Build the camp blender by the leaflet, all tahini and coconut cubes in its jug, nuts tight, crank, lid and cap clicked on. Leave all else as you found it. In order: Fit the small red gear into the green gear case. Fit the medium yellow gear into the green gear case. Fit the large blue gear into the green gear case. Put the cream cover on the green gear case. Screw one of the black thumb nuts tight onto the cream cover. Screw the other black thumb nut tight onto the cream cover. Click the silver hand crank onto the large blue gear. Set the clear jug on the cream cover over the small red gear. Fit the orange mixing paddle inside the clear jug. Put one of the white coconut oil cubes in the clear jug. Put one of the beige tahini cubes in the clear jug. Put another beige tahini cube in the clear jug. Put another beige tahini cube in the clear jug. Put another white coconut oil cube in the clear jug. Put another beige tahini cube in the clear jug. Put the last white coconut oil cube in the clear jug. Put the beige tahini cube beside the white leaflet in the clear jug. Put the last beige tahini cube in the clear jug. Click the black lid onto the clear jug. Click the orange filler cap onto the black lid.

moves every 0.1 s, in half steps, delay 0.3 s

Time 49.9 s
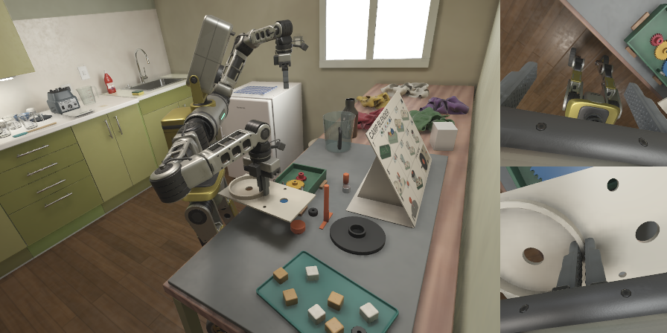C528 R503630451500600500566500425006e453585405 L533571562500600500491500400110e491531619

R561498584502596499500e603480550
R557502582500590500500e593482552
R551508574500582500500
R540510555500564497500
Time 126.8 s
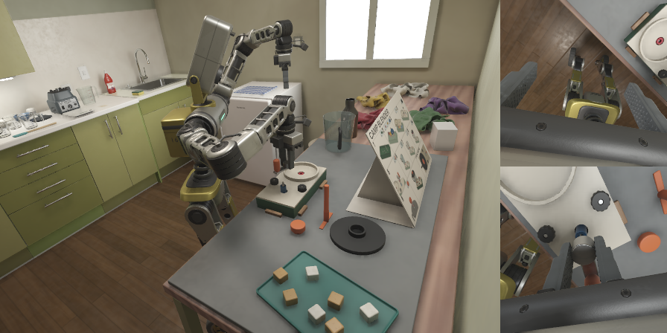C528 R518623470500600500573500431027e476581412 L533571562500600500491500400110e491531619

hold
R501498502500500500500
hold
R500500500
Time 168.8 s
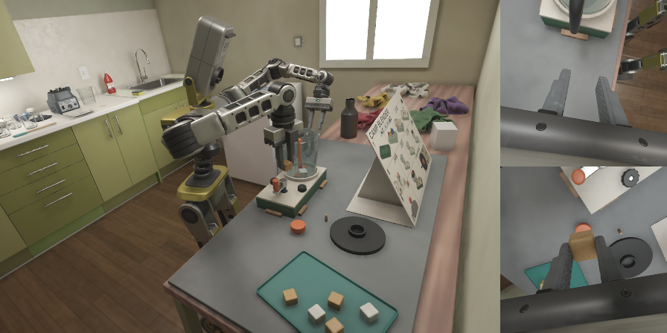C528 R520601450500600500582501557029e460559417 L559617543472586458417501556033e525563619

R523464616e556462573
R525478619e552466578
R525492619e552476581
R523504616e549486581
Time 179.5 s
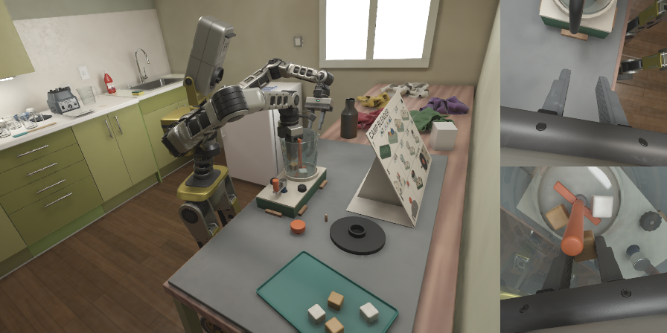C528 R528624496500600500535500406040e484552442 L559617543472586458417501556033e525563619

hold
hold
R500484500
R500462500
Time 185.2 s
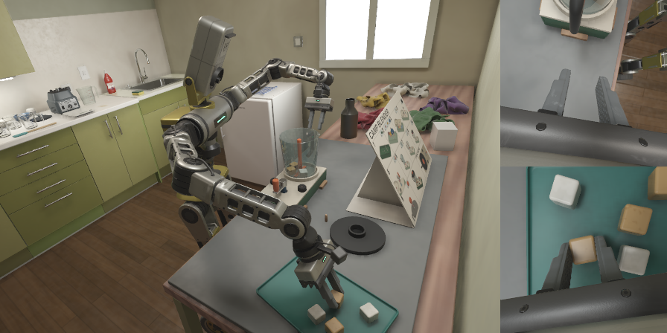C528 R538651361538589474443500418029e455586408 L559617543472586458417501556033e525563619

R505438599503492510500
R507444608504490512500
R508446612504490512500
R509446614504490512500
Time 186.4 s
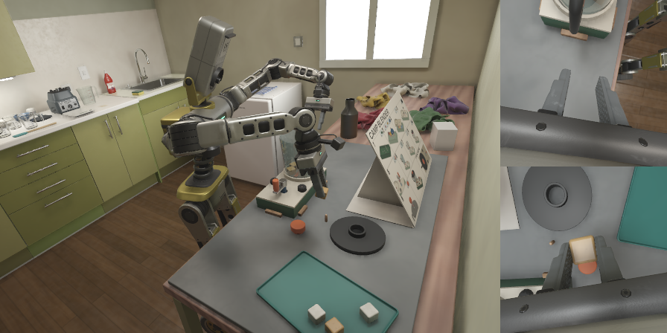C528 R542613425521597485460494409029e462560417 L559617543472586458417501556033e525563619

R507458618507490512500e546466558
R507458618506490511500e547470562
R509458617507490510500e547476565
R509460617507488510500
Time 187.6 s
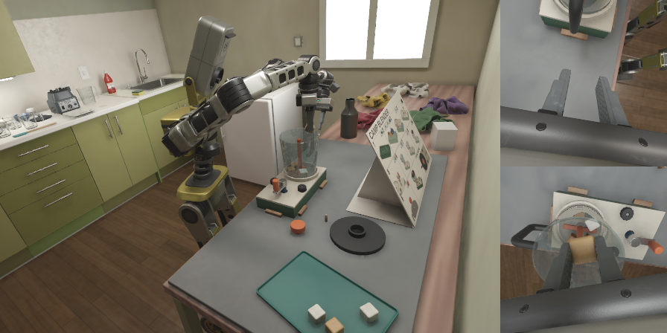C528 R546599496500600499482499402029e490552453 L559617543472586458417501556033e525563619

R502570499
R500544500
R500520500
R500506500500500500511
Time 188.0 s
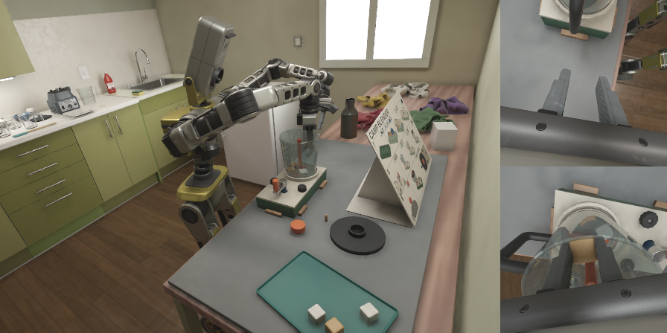C528 R546617498500600500483500402029e492557451 L559617543472586458417501556033e525563619

hold
R500500500
hold
hold
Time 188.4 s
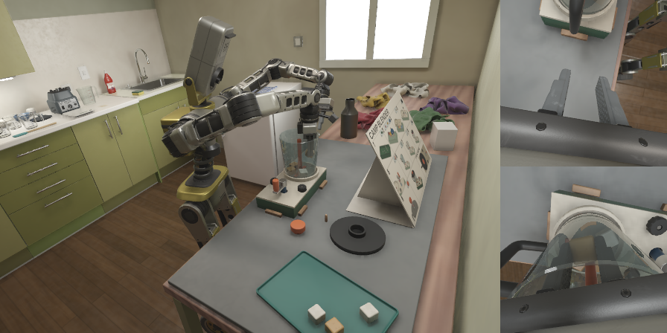C528 R546623498500600500483500401040e493559450 L559617543472586458417501556033e525563619

hold
R500482500
R500460500
R500430500
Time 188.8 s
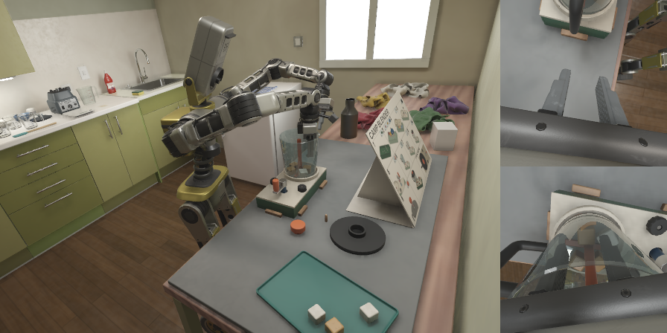C528 R546623498500600500483500401040e493559450 L559617543472586458417501556033e525563619

R499408498
R498400491500502500500
R496408478500504500500
R492434446497508500500
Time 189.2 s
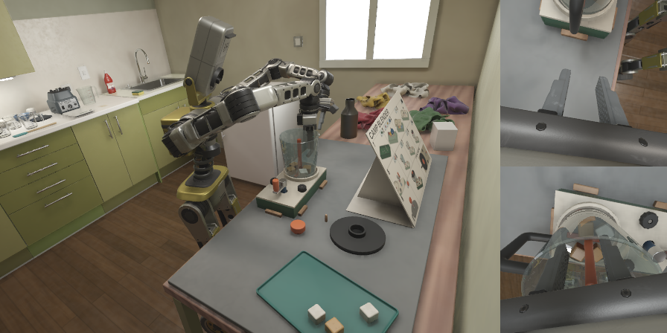C528 R546610497500600500483500401040e491554452 L559617543472586458417501556033e525563619

R487464414496514498509
R483492389495520496500
R481510376495522496500e449498426
R480524372495522496500
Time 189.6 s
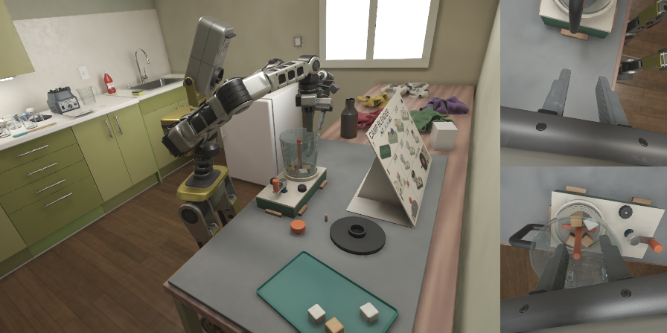C528 R545595487501600498477499403040e485549447 L559617543472586458417501556033e525563619

R480532375495522496500
R481540376495522496500
R481544376495522496500
R481544376496520495500
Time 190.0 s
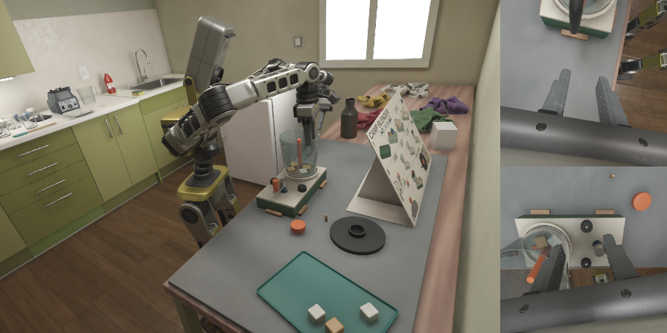C528 R540599460504600494461496408049e474551431 L559617543472586458417501556033e525563619

R479542377496520495500e453526455
R481542379496522495500
R482542378494522495500
R482546378494522495500
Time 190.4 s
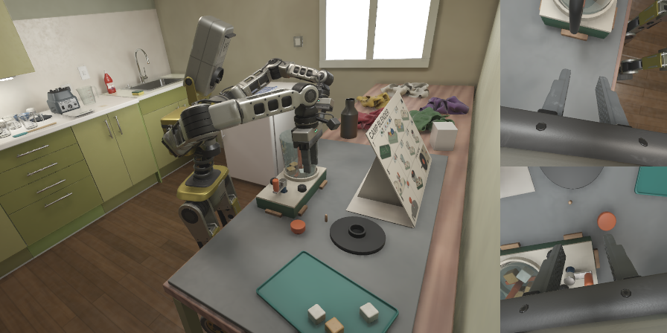C528 R536609433506599491447496416049e463557419 L559617543472586458417501556033e525563619

R481548379495520494500
R481548379497520492500
R481550379496520495500e481528485
R482552381496520495500e492528489
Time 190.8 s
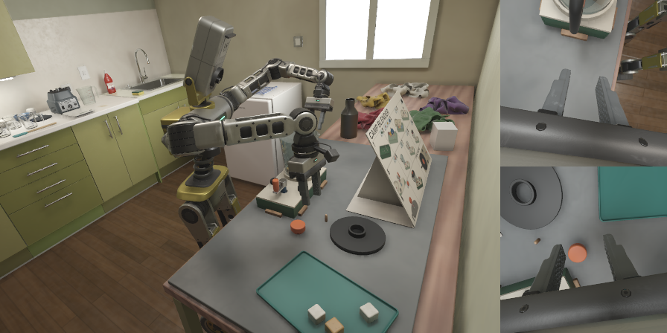C528 R532617409508599487435495424049e457562414 L559617543472586458417501556033e525563619

R483554382497520492500e498528491
R481556383497520492500e505534494
R482556388495520494500
R486556400495518494500
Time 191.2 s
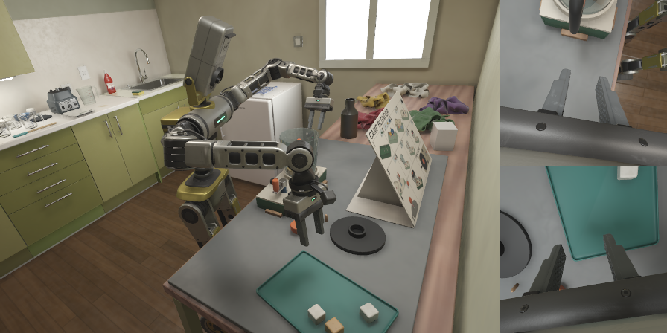C528 R528630380510598484423497437049e453571410 L559617543472586458417501556033e525563619

R490554417498514494500
R496542448499508496500
R499530476498504497500
R502514493
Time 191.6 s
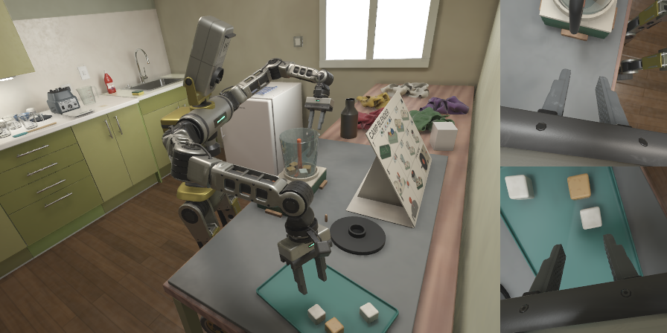C528 R524642358512597480415499447049e458580410 L559617543472586458417501556033e525563619

hold
hold
R504512499500500500497
R508528497
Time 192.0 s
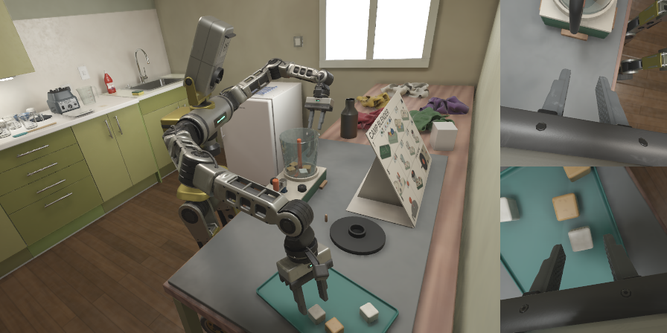C528 R523646355512597479414500449049e460583410 L559617543472586458417501556033e525563619

R508534497500498500497
R508530497500498500497
R503516498500500500497
R500506500500500500497
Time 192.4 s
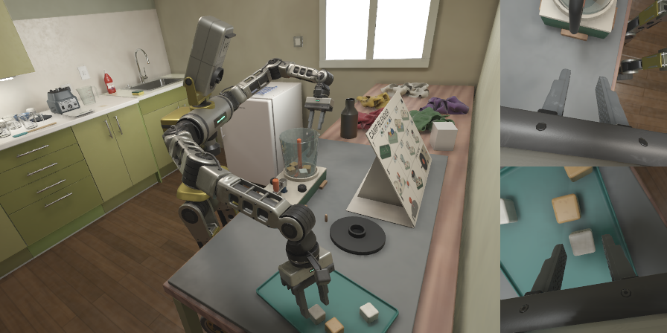C528 R524650354513597479414500449045e462585411 L559617543472586458417501556033e525563619

R500500500500500500497
R500500500500500500497
R501500502500500500497
R500500500500500500497
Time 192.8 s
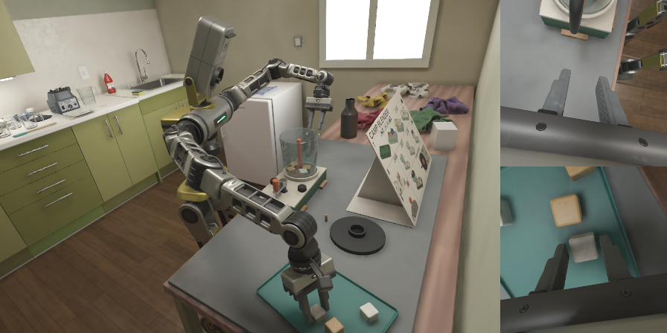C528 R525653354513597479414500448039e464588412 L559617543472586458417501556033e525563619

R499498498500500500497
R500500500500500500497
R500500500500500500497
R500500500500500500497
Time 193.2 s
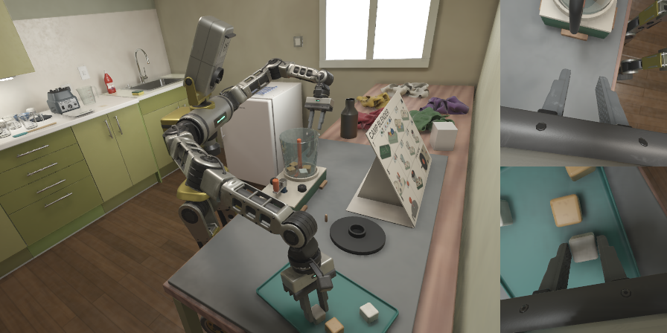C528 R525653354513597479414500448033e464588412 L559617543472586458417501556033e525563619

R500498500
R500486500
R501468502
R500446510500496500500
R503430523500492503500
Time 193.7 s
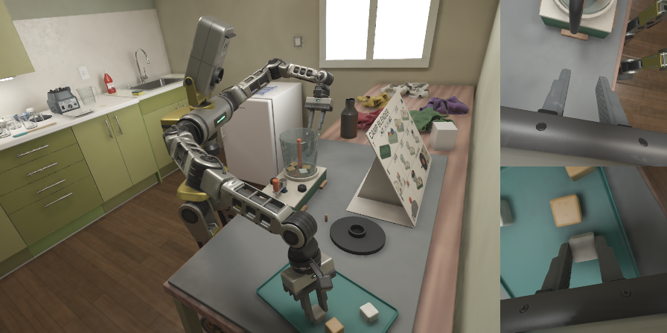C528 R525653354513597479414500448030e464588412 L559617543472586458417501556033e525563619

R505428549499482506500
R509434578500472507500
R511440600500466510500e465452497
R513446613501462512500e477456503
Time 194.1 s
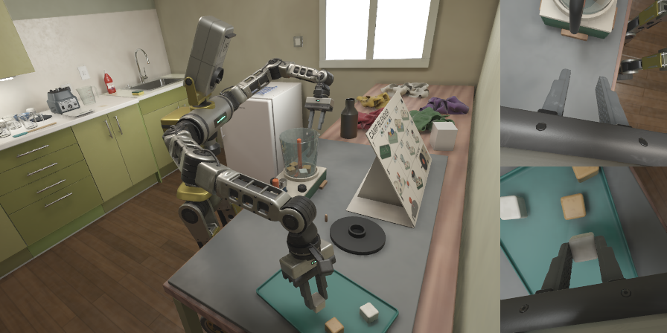C528 R525642356513597479416500446030e461581411 L559617543472586458417501556033e525563619

R514450620501458512500
R514450620502458509500
R514452620502458509500
R515454622503458510500
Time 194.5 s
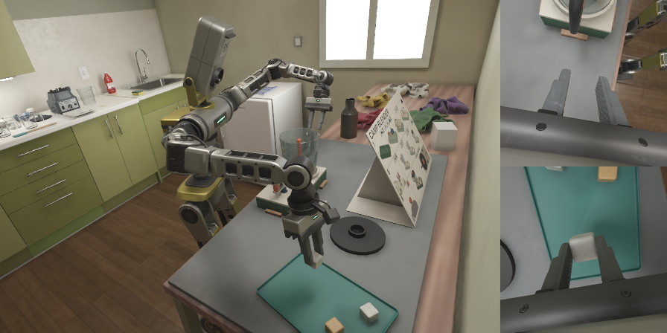C528 R528628380511598482434493425030e453570410 L559617543472586458417501556033e525563619

R515456622503458510500
R515456622503456510500e527464525
R515456622502456509500
R515456622502458509500
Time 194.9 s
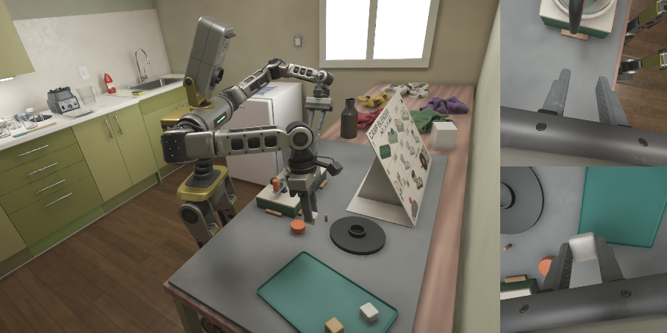C528 R531617405509599486462490408030e455564412 L559617543472586458417501556033e525563619

R514456620503458508500
R514458620503458508500
R514458620503458508500
R515458622505456506500e546468553
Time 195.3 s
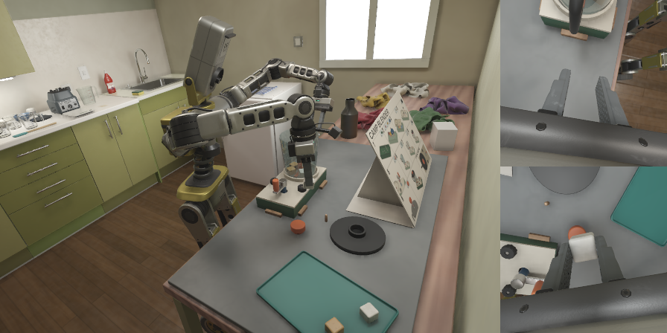C528 R534609429507599489490489401030e460558417 L559617543472586458417501556033e525563619

R515458622505456506500
R512460622504458505500
R513470623504458505500
R515480625504456505500
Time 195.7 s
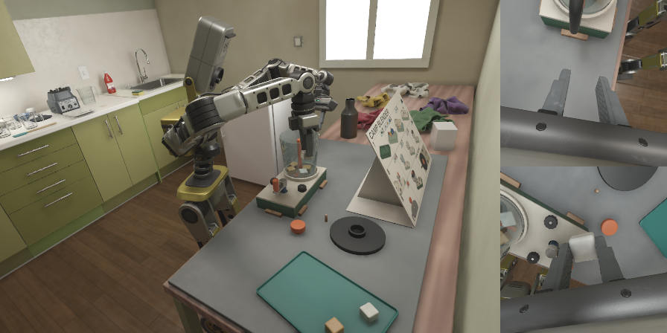C528 R537598458504600493527493404030e473550431 L559617543472586458417501556033e525563619

R516492626505454504500
R515502622505456504500
R512522604505464504500
R509542581504472502500e529516548
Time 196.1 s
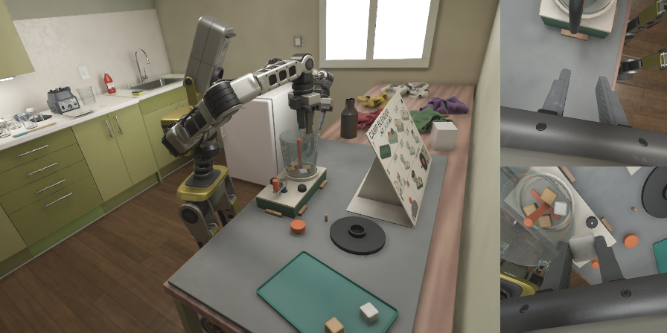C528 R540592485502600497557496418030e484548446 L559617543472586458417501556033e525563619

R505570546503482500500e522522519
R503590518
R502600503
R500596500
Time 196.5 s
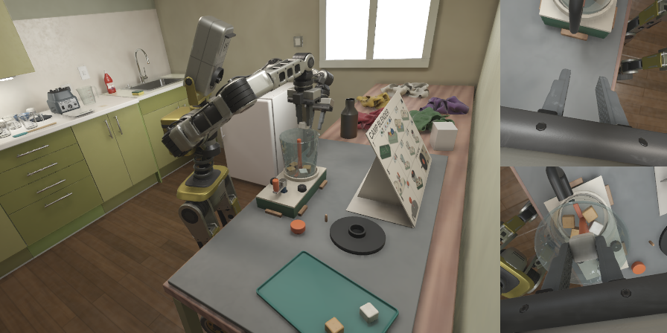C528 R543599506500600500576500435030e491552457 L559617543472586458417501556033e525563619

R498572501
R500546500
R500522497
R499506498500500500513
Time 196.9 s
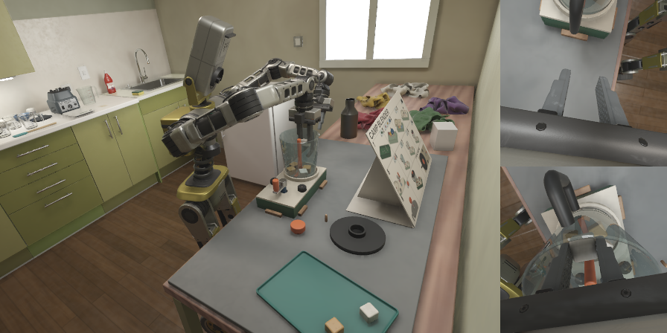C528 R543617507500600500577500436030e494558454 L559617543472586458417501556033e525563619

hold
R500498500
hold
hold
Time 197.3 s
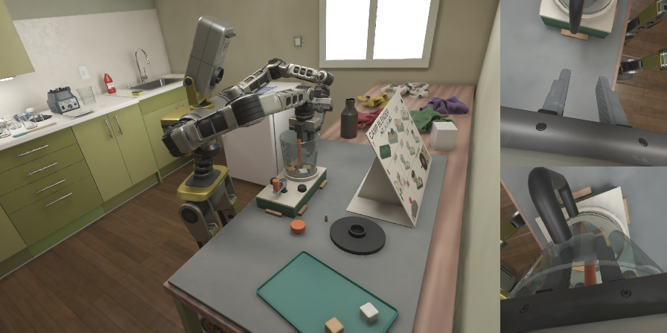C528 R543624507500600500577500436041e495561454 L559617543472586458417501556033e525563619

hold
R500484500
R500464500
R500436500
R499414498
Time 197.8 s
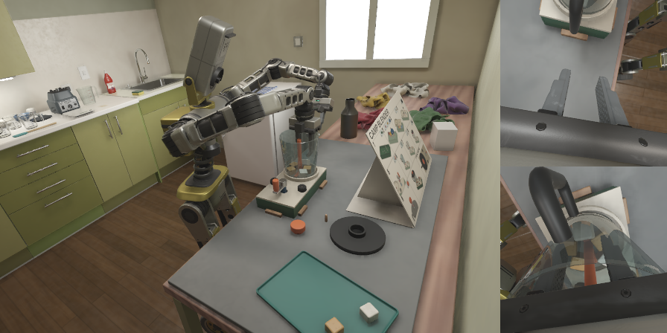C528 R543623507500600500577500436043e495561454 L559617543472586458417501556033e525563619

R499410486499504498500
R497422467499510498500
R495448434496522498500e467470470
R493474405494532495506
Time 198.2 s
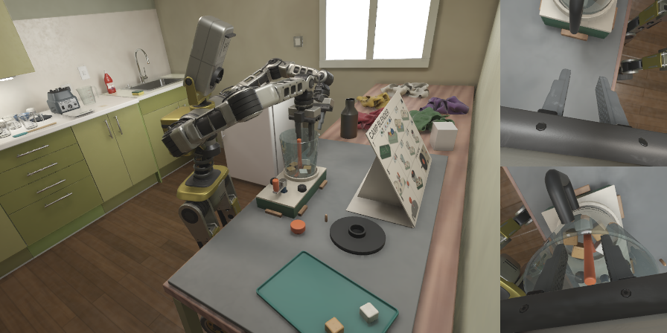C528 R543611507500600500576500436043e493556455 L559617543472586458417501556033e525563619

R491490386492538493500
R491500379492540493500
R491512376493540490500
R492522378493540490500
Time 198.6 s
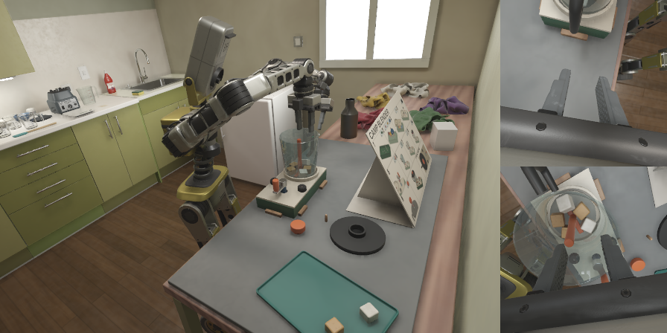C528 R542598491503600496563495423049e484550444 L559617543472586458417501556033e525563619

R492530380494540492500e451510442
R490536382496538491500
R491540383494538489500
R491542383494538489500
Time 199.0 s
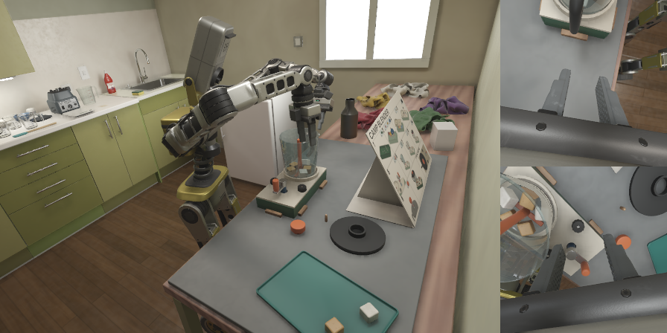C528 R540601467507599491540488409049e475551433 L559617543472586458417501556033e525563619

R491542383496538488500
R491540383496538488500
R489540383496538488500e460526468
R490542382496538485500e461524472
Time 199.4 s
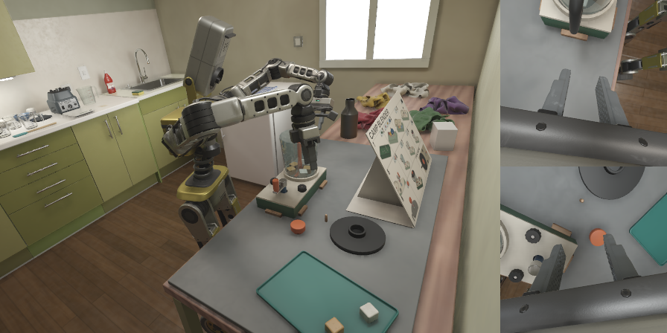C528 R538610438512598484507483402049e463557419 L559617543472586458417501556033e525563619

R491540383496538485500
R491542383498538484500
R491542383498536484500
R491542383498536484500e480544480
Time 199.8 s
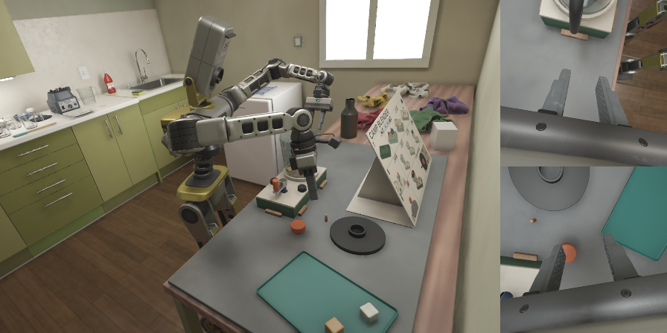C528 R535619413516596478477482404049e455563413 L559617543472586458417501556033e525563619

R490544384498536484500
R490546384499536483500
R491546386499536483500
R492546388499534483500
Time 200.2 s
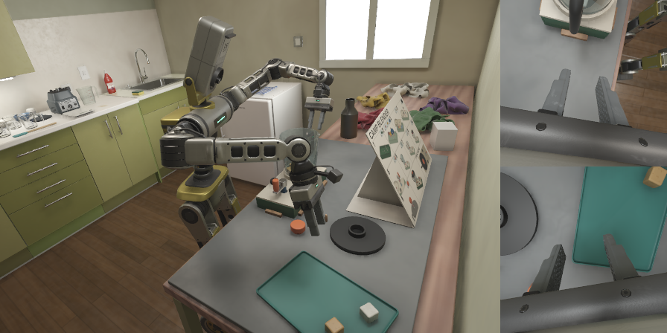C528 R533629387520594472450485415049e450572408 L559617543472586458417501556033e525563619

R493546392499532483500
R495544401499530483500
R497534427499522486500
R499522453500514490500
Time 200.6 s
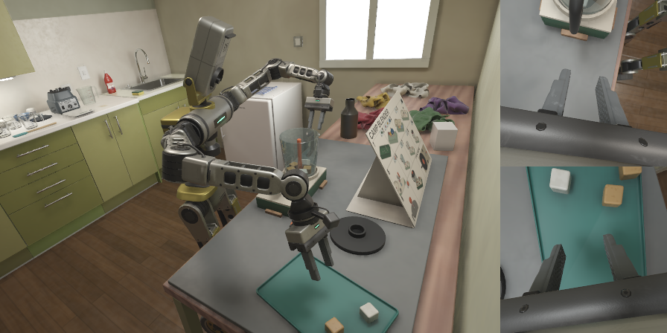C528 R531638365523592467430492429049e451578408 L559617543472586458417501556033e525563619

R501508479
hold
hold
R501500502
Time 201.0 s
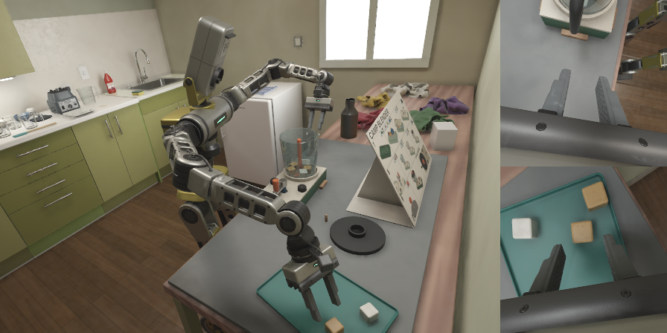C528 R530645349525589463418499442049e456584409 L559617543472586458417501556033e525563619

R503502500500502500497
R503502500500504500500
R504504499500506500497
R506510498500508500500
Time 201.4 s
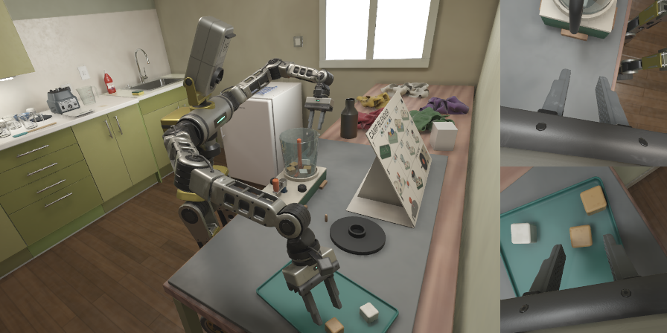C528 R530645348526589463418500443048e457585409 L559617543472586458417501556033e525563619

R508516497500510500497
R510524493
R510532487500502500497
R507530487
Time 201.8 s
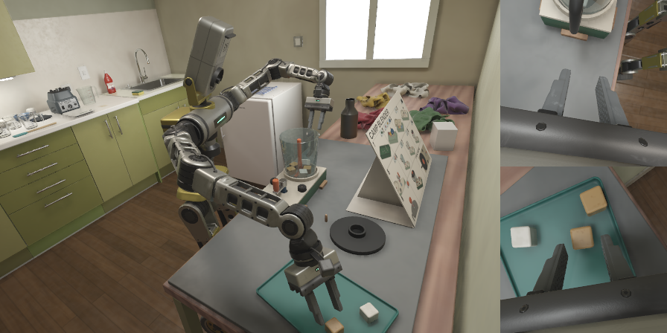C528 R531647348524589462416500446043e459585410 L559617543472586458417501556033e525563619

R506522491500500500497
R504512495
R502504499500500500497
hold
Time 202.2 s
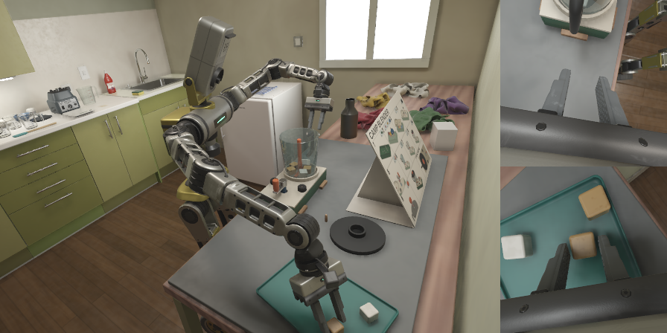C528 R533653345523589461414500449037e465590412 L559617543472586458417501556033e525563619

R500498500500500500497
hold
R500500500
R500500500500500500497
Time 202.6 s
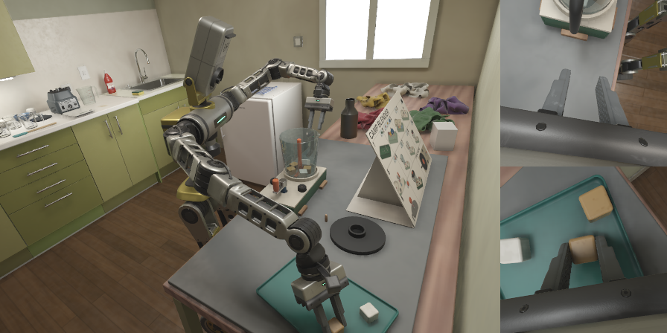C528 R533654345523589461414500449031e467592414 L559617543472586458417501556033e525563619

hold
R500498500
R500484500
R500464500
R498436501
R499414506
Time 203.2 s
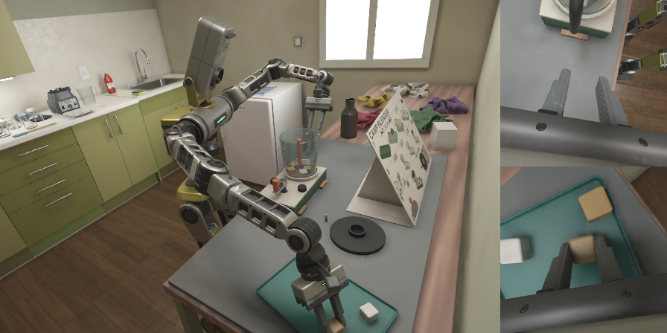C528 R533654345523589461414500449029e467591413 L559617543472586458417501556033e525563619

R501408522
R503414543504500502500e472440493
R505426572506500505500
R506436596509500506500
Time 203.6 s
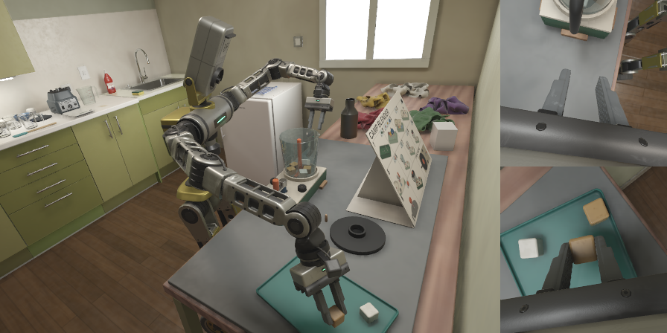C528 R533641345523589461414500449029e465585412 L559617543472586458417501556033e525563619

R507444611509498506500
R506448614509498506500
R507450615509498506500
R509452617510498507500
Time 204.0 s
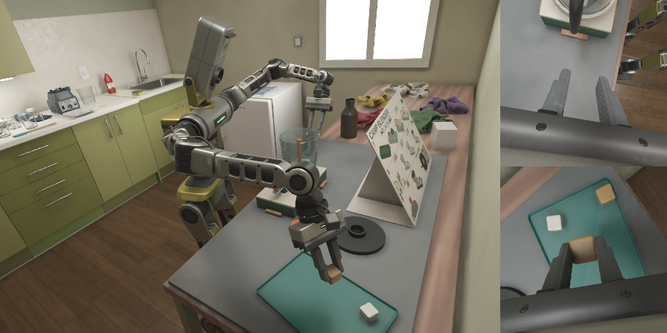C528 R534624360521591464414500449029e458573411 L559617543472586458417501556033e525563619

R510454618510498507500
R511454620510498507500e516464521
R509456621510498507500e521462524
R507458621510498507500e525466526
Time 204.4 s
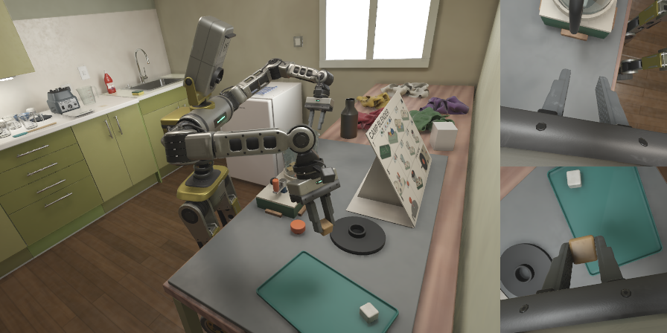C528 R535612387517594471415499448029e455564412 L559617543472586458417501556033e525563619

R507460621510498507500e526470528
R509462621510498507500e530470533
R509464621510498507500
R508464622512498506500
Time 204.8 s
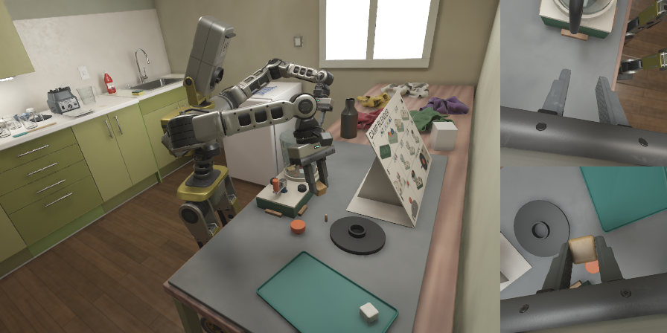C528 R537604410513596477415499447029e458558416 L559617543472586458417501556033e525563619

R508468622511498504500
R507470621509498506500
R508470622510498507500
R508470622510498507500
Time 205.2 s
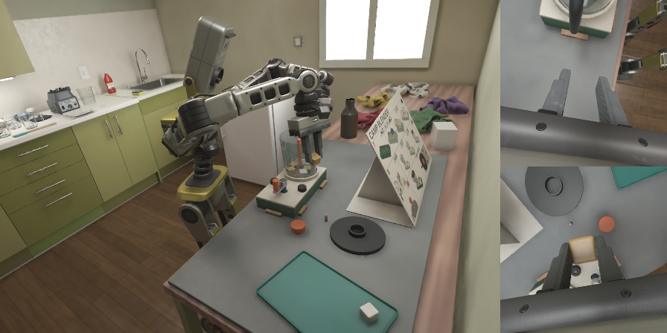C528 R539595437509598485416499445029e466552424 L559617543472586458417501556033e525563619

R508474622512498506500e540478565
R507480621511498504500
R507494611509498506500
R506516594508498504500
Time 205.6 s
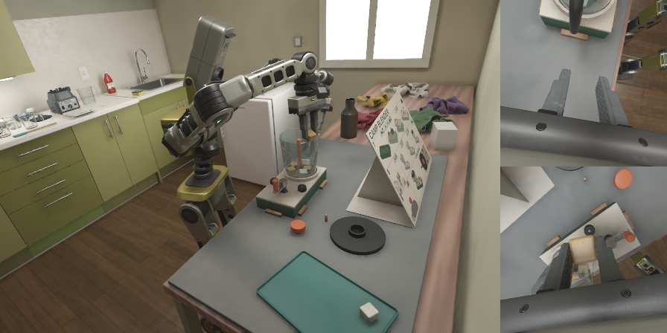C528 R540589463504600492417499444029e475547435 L559617543472586458417501556033e525563619

R505548559505498504500
R502578529
R503596510
R501602502502500499500
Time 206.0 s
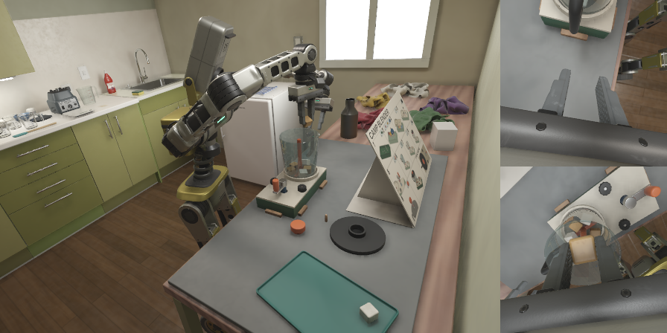C528 R542588487501600498418500443029e483545448 L559617543472586458417501556033e525563619

R500600500
R499592498
R500570500
R500546500
